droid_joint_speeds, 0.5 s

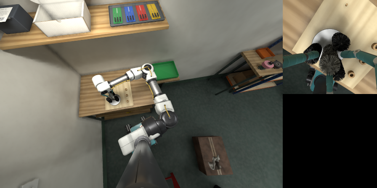R joints 89 14 -87 108 88 -93 -165, 489 92 966, 0 0 -100, -20 -98 0, 53, tips 0 -33 200, 28 17 200, -29 16 200. Torso joints 366. Base. Camera 53 -30 1866, 32 -17 -93, -46 -89 0

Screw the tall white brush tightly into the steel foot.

[0.00, 0.00, 0.00, 0.00, 0.00, 0.00, 0.00, 0.88, 0.000, 0.044, -0.010, -0.047, -0.027, -0.014, 0.051, -0.029, -0.015, 0.000, 0.000, 0.000, 0.000]
